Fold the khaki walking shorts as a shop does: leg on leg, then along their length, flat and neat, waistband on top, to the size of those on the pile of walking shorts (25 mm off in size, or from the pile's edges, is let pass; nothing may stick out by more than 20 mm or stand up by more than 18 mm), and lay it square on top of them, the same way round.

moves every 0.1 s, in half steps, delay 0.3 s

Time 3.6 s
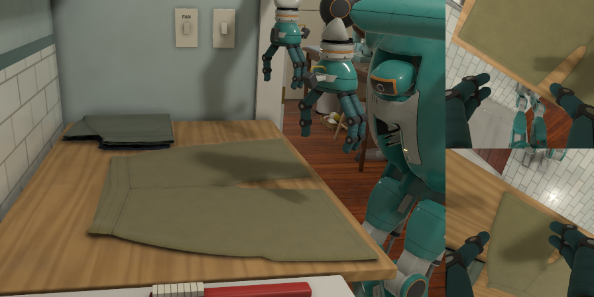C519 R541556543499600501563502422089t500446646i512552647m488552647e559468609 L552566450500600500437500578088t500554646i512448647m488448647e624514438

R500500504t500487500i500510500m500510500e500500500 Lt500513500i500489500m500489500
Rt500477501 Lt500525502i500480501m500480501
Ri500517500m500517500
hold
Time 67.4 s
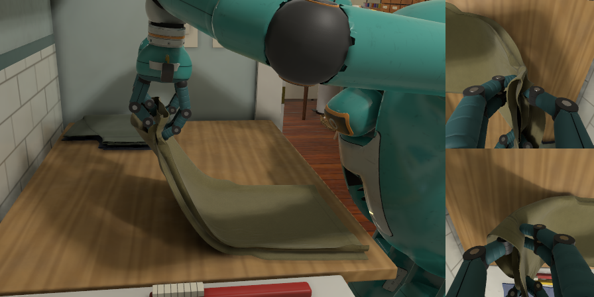C519 R471558465491599493599510513000t500494641i512508644m488509645e510492534 L475558433489599504401490487001t500509642i512490645m488491644e524515373

R520490506 L520490500500500500500
hold
hold
R499502503
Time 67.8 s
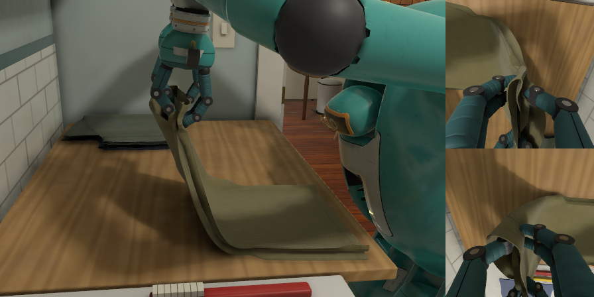C519 R479553466488599493598513513000t500494641i512508644m488509645e513487538 L483553434487599504402487486001t500509642i512490645m488491644e526512369

hold
B498500500
B489500500
L502500499 B476500500
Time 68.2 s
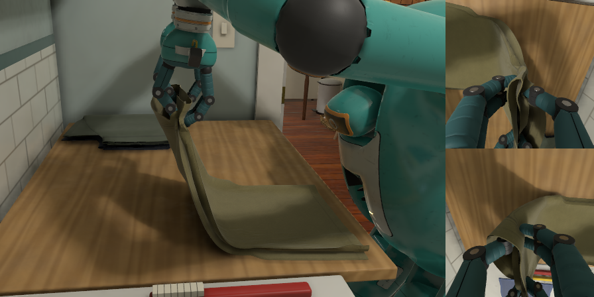C519 R479553466488599493598513513000t500494641i512508644m488509645e513486539 L483553434487599504402488487001t500509642i512490645m488491644e526512369

B462500500
B450500500
B443499500
B440499500
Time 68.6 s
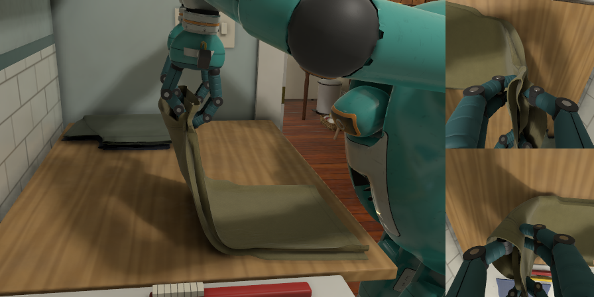C519 R485553466488599493598512513000t500494641i512508644m488509645e518486539 L489553435488599504402488487001t500509642i512490645m488491644e531512369

B441499501
B446500501
B454500500
B465500500
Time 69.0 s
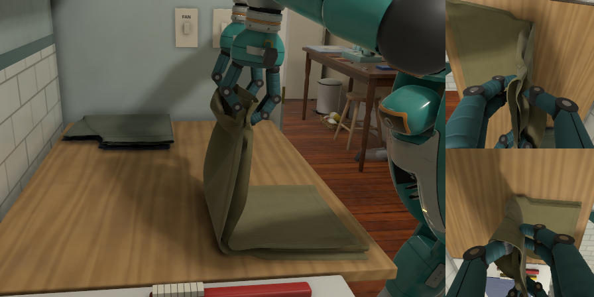C519 R511553470488599493598513513000t500494641i512508644m488509645e541486542 L515553438487599504402488487001t500509642i512490645m488491644e554511372

B478500500
hold
hold
hold
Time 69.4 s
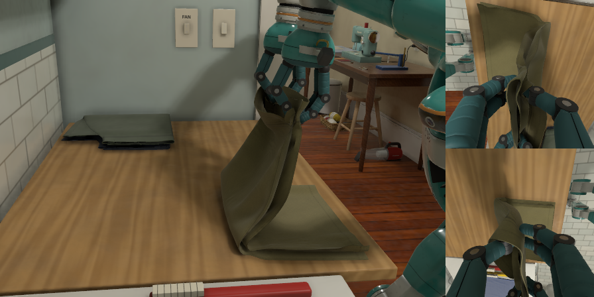C519 R530552472487599493598513513000t500494641i512508644m488509645e562486545 L534552440487599504402487487001t500509642i512490645m488491644e575511375

hold
hold
hold
hold
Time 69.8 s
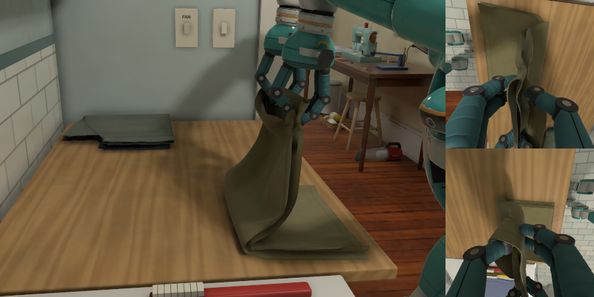C519 R529553472488599493598513513000t500494641i512508644m488509645e564486545 L534553440487599504402488487001t500509642i512490645m488491644e577512375

hold
hold
hold
R500500500500500500500 L500500500
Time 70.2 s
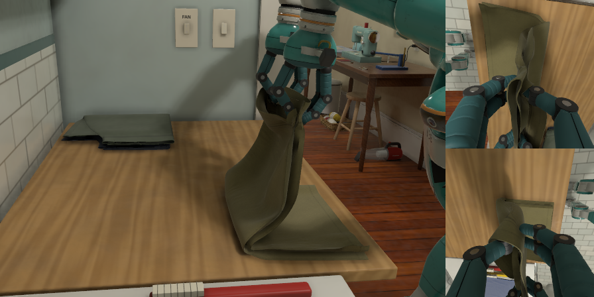C519 R530553472488599493598513513000t500494641i512508644m488509645e564486545 L534553440487599504402488487001t500509642i512490645m488491644e577511375

R500500500 L500500500
hold
hold
hold
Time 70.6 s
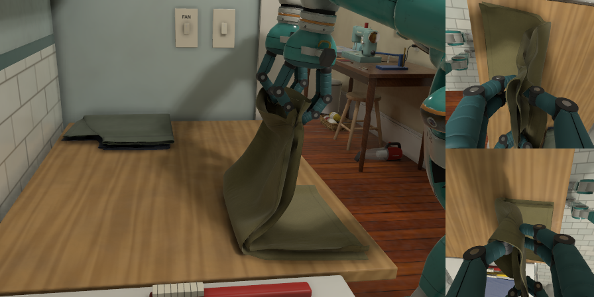C519 R530553472488599493598513513000t500494641i512508644m488509645e564486545 L534553441487599504402488487001t500509642i512490645m488491644e577511375

hold
hold
hold
hold
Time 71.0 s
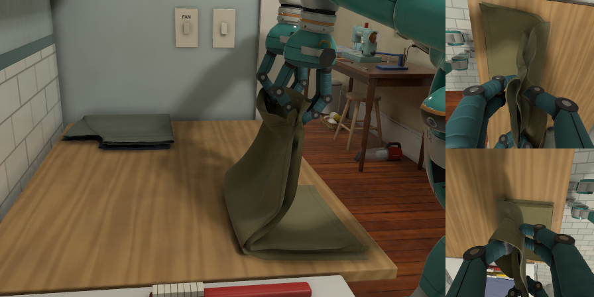C519 R530553472488599493598513513000t500494641i512508644m488509645e564486545 L534553441487599504402488487001t500509642i512490645m488491644e577511375

hold
hold
hold
hold
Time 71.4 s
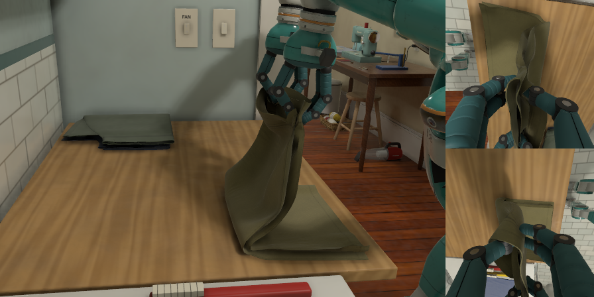C519 R530553472488599493598513513000t500494641i512508644m488509645e564486545 L534553441487599504402488487001t500509642i512490645m488491644e577511375

hold
hold
hold
R510508502499500503500 L509508500501500502500
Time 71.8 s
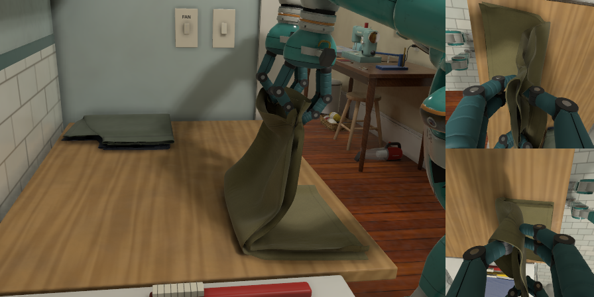C519 R530553472488599493598513513000t500494641i512508644m488509645e564486545 L534553441487599504402488487001t500509642i512490645m488491644e577511375

R520516504500500504500 L521514501500500504500
R527520505498502505500 L528520503501500506500
R531522505498502505500 L529522502501500506500
R535528508499502507500 L532526503500500509500
R536532507498502510500 L535530504500498509500
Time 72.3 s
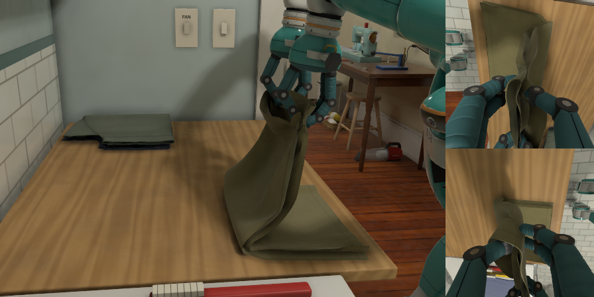C519 R532555472486599493598515513000t500494641i512508644m488509645e564486546 L537555441485599504402485487001t500509642i512490644m488491644e577512374

R536536507498502510500 L537536503500498509500
R536538507498502510500 L538538502501500511500
R538542506498502510500 L538542502501500511500t500475485
R538544506498500510500t500523486 L537544503499498512500
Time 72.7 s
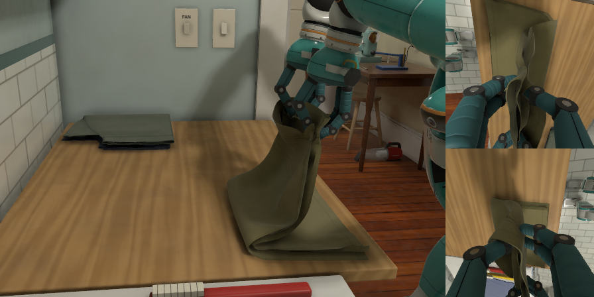C519 R540561473479597491597522511000t500494642i512508644m488509645e565486549 L544561442478598504403479486001t500509642i512490644m488491644e579514370

R537548509497500512500 L537546503500498513500
R535550508497502512500e492510488 L535548504501498513500
R534550506497502512500i500481490e491508480 L532550503501498513500
R531552505499502512500e484520479 L531550501499500512500
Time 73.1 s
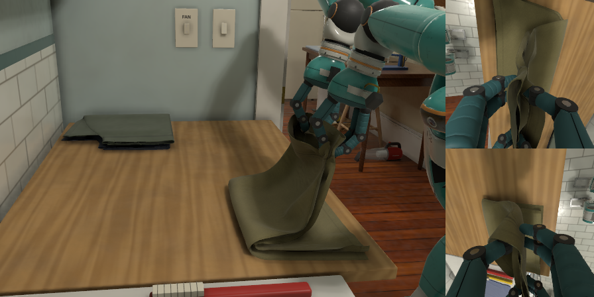C519 R547570474471595489595530511000t500494642i512508644m488509645e565486550 L552570443469595503406470486001t500509642i512490644m488491644e580518368

R528552507499502512500e479532479 L529550502499500512500
R525550506496502511500m500478489e480534481 L525548502501498511500
R523548507498502510500e480538476 L522546501501498511500
R522544505498502510500e480536476 L521544501501500511500
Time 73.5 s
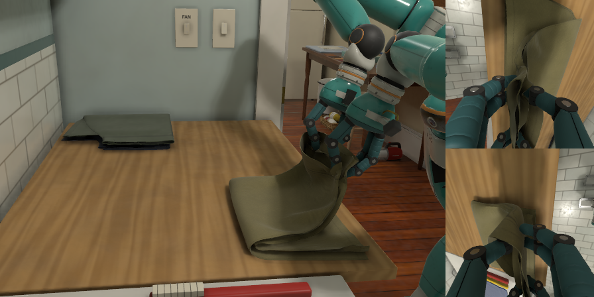C519 R554580475462592487592539509000t500494642i512507644m488509645e563489547 L558580444460592503409461485001t500509643i512490644m488491644e580525368

R518542505497502508500 L518542500500500509500
R515538504499502507500 L515538500501498506500
R511532506499500507500 L513532500501498506500
R511528504500500504500 L511528499
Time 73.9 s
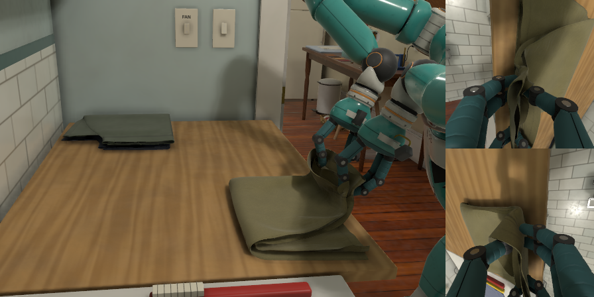C519 R558590475455588485589546507000t500494642i512507644m488509645e558497542 L562590444453588503413454484001t500509643i512491644m488491644e579533369

R506518504 L506516499499500503500
hold
hold
R501502502500502500500 L499502498
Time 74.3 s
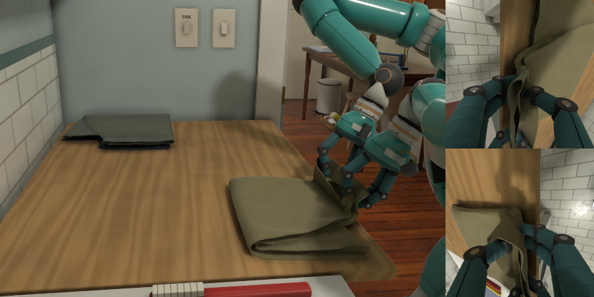C519 R561596476452586484587550506000t500494642i512507644m488509645e555505538 L565596444450586503414451484001t500509643i512491644m488491644e579539370

hold
R501502502500500500500
hold
hold
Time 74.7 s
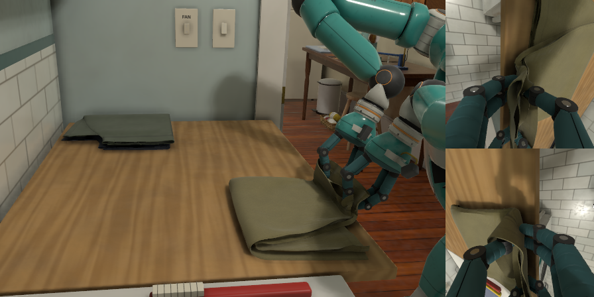C519 R561596476452586484587550506000t500494642i512507644m488509645e555506538 L565596445449586503415450484001t500509643i512491644m488491644e579540371

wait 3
R502502504t500522487i500483491m500480490 L504502498t500476486i500519491m500519491
R506500504501500497500t500519489i500485493m500483492 L506502499501500497500t500477487i500518492m500518492e500494500
R509500505500500496500t500513494i500490496m500488495 L509502500500500496500t500483492i500513495m500513495
R508500503500500496500t500499500i500501500m500499499 L508500498500500496500t500497499i500502499m500502499
R508502503t500490503i500508502m500507501 L506500499t500507502i500494501m500494501
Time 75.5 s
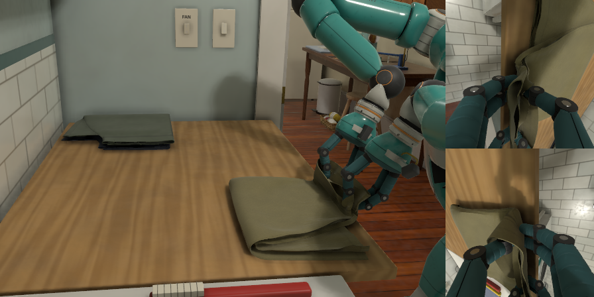C519 R561596476451586484586550506000t500494642i512507644m488509645e555506538 L565596444449586503415450484001t500509643i512491644m488491644e579540371

R508502503503500496500t500489503i500509502m500508501 L506500499500500496500t500510503i500492502m500492502
R508502503502500495500t500486503i500511502m500511502 L509500500t500513502i500489502m500489502
R507500501t500493501i500506501m500506501e503492496 L508500503500500496500t500508501i500494501m500494501
R507500501501500497500t500494500i500506500m500506500 L508500503t500506500i500495500m500495500
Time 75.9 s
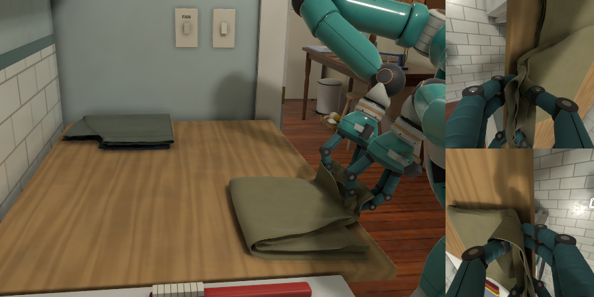C519 R562596476454587484588548506002t500491643i512510645m488510645e555506538 L567596445451587503414452484005t500511644i512489645m488489645e579539370

R509500500501500497500 L507500501501500497500i500497500m500497500
R509500500500500496500t500495500i500506500m500505500 L509502500500502496500t500504500i500495500m500495500
R509498500 L507500501
R507500501500500496500t500495500i500506500m500506500 L507498501501500497500t500504500i500495500m500495500
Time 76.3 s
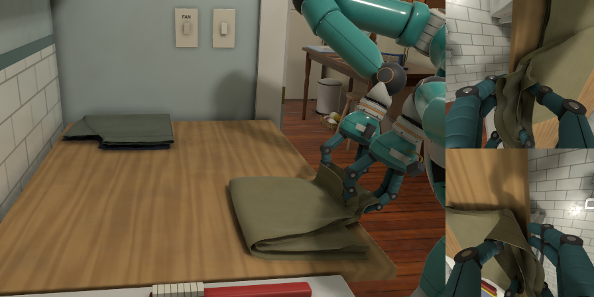C519 R564596477456589485589545507025t500478645i512520647m488521647e556504538 L569596445454589504412455483027t500523646i512479647m488479647e579539371

R507500501t500496500m500504500 L507500501500500496500t500503500i500496500
R512500501500498496500 L512500503500500496500e511544499
R518498500501498493500 L516498506501502493500e524596500
R521498503501500488500 L521498508502504490500e544648515
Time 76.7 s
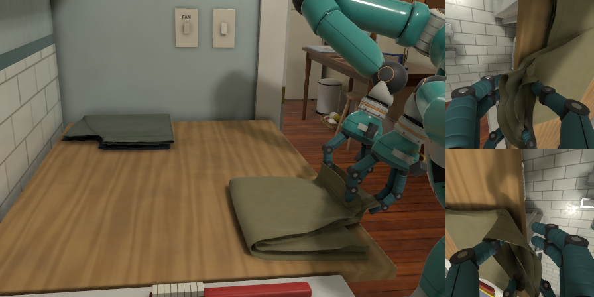C519 R566597477459590485590542507036t500473645i512526647m488526647e556504538 L570596445456590504411458484036t500527646i512474647m488474647e579539371

R523498502501500488500t500499500m500501500 L522498501501500488500t500501500m500499500e563666530
R524494504500498487500e506482504 L525496497500498487500e549610530
R526494503501498484500t500499500i500501500m500502500e508476503 L526494499501500484500t500502500i500499500m500498500e518536516
R523490502503498483500t500499500m500501500e511472504 L523488502502502486500e494496507
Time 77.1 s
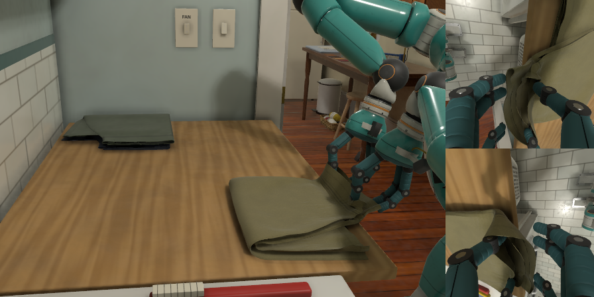C519 R570596477465593486593536508040t500471646i512528647m488528647e556504539 L574596446463593506408464485039t500529646i512472647m488472647e584558371

R519482502502498486500t500498500i500502500m500502500e511466506 L521484501500502487500i500498500e486484504
R514468502502498486500m500501500e518456514 L516468501500502487500e476468505
R510456502503498488500t500498500i500502500m500502500e522454518 L510456502501500488500t500502500i500498500m500498500e470450501
R500454500502500490500i500502500e522458523 L500454500500500491500i500498500e467440496
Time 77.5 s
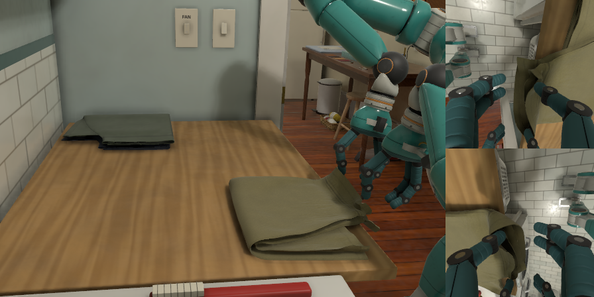C519 R576594478476596487596526510042t500470646i512529647m488529647e557499539 L580594446473596507405474485042t500530646i512471647m488471647e590571375

R491456500501500493500t500498500i500502500m500502500e522464523 L490456498498502492500t500502500i500498500m500498500e470434492
R482458500502500495500 L483460497498502492500e476434487
R478460499502498495500i500502500m500502500 L478460495t500502500i500498500m500498500e483432483
R478468499t500499500 L478468495500500496500t500501500e489438481
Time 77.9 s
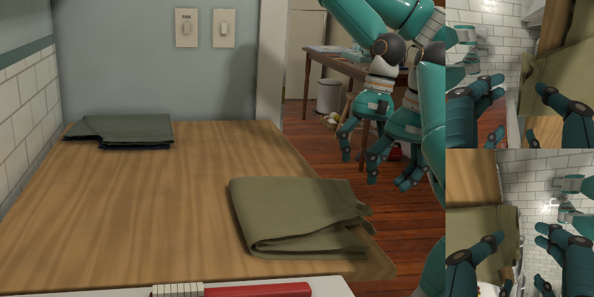C519 R577585478484598488598518511045t500468646i512531647m488531647e562490543 L582585446481598508403482486046t500532646i512469647m488469647e584561376

R479474499501500497500i500501500 L480474496e492446484
R487484500 L488484497499500498500e496468491
Le499488498
hold
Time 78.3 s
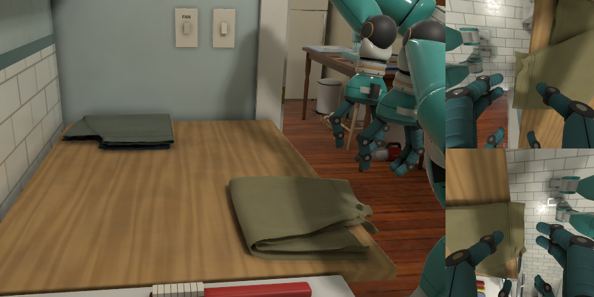C519 R573577478487599489598514512048t500467645i512532647m488532647e566485548 L577578445485599507402486486049t500533646i512468647m488468647e580547372

hold
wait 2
R488502497 L488502497499500498500e500484491
R475504494499500498500 L474504492496500497500e501466484
R466504494500500496500 L465504487496500495500e503460483
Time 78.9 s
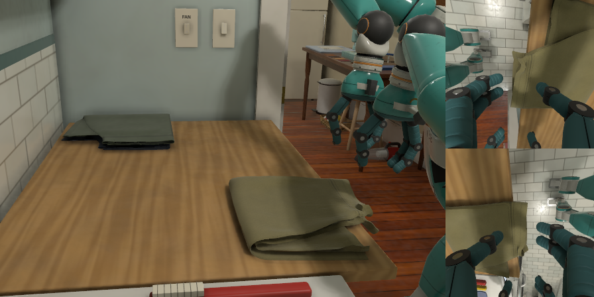C519 R572576478487599489598514511049t500467645i512532647m488533647e566484549 L576576445485599507402486486049t500533646i512467647m488467647e580543371

R459504493500500496500 L461504487496500495500e504464485
R454506491497498495500 L456504487496500495500e503478492
R449504491497498495500m500499500 L451504485495500494500i500501500m500501500e499490498
R444504489497500495500 L447506485495500494500
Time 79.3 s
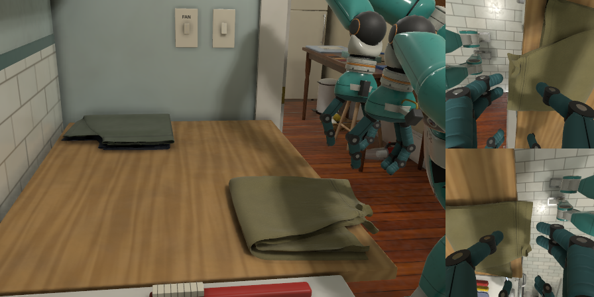C519 R567577477489599489599512511049t500467645i512532647m488533647e565485550 L572577443487599505402488486049t500533646i512467647m488467647e580537369

R441506488497500495500 L441508483495500494500e495482504
R439506487499500494500 L439506482493500494500e494470507
R437506488499498494500 L438506480492500493500e493478512
R436506486497498495500 L438506480492500493500
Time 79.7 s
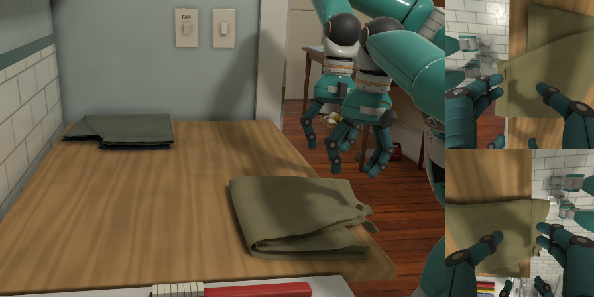C519 R558578475493599488599509512049t500467645i512532647m488532647e563490550 L563578440491600502401492486049t500533646i512468647m488468647e580534368

R434508487497500495500 L433508480492500493500
R434508487497500493500 L434506482492500493500
R435506488497500495500t500501500i500499500m500499500 L439506482493500494500t500499500
R439506487497498495500 L441506481493500494500
